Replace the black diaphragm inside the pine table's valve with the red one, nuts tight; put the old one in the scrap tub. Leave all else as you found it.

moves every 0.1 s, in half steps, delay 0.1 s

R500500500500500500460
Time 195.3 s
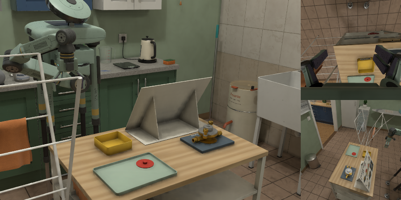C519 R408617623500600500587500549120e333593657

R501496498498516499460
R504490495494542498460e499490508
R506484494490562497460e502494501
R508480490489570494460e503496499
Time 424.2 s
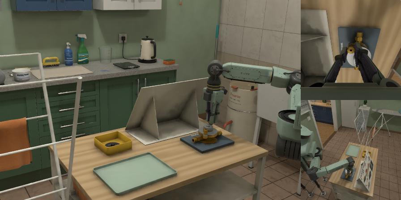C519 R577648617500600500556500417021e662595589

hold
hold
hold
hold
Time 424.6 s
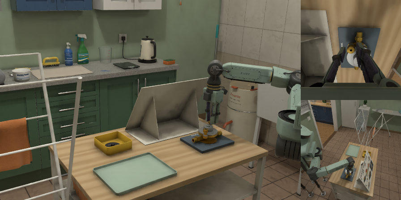C519 R577648617500600500556500417031e662595589

hold
R500486500500500500540
R500470500499498502540
R501456498503488503540
R501452498510472503540
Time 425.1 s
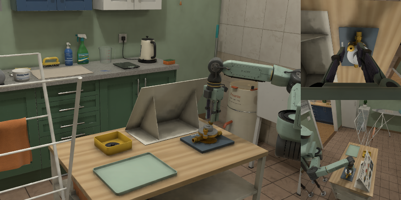C519 R577644617499600500557500418037e662594589

R501444496517448506540
R504438495523426507540
R506432494530410504540e533510488
R507432492536402499540
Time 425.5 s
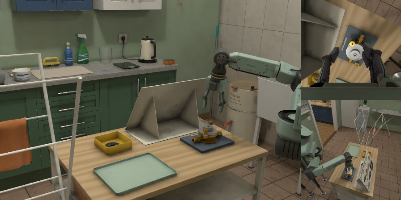C519 R578629616491598515590515460076e668593585

R507442485537404495540
R510452482540406492535
R514474477540414488500
R517492474538426487500
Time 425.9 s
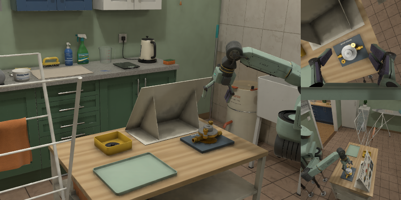C519 R579619613480593532597513523107e674595583

R513506479526450490500
R508514488513476494500
R502514494503492497500
hold
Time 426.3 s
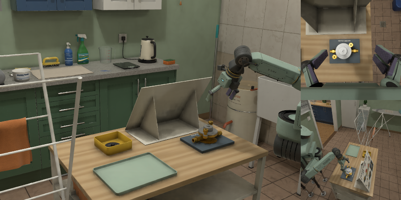C519 R582621609475588540585500553120e681601581

R500500500500500500500
hold
R500500500
hold
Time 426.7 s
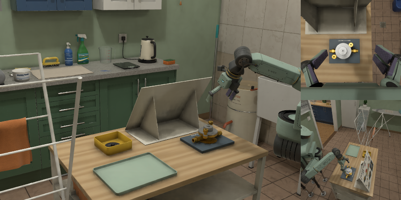C519 R582621609475588540585500553120e681601581

hold
hold
hold
hold
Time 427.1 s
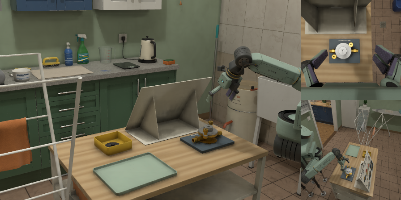C519 R582621609475588540585500553120e681601581

done
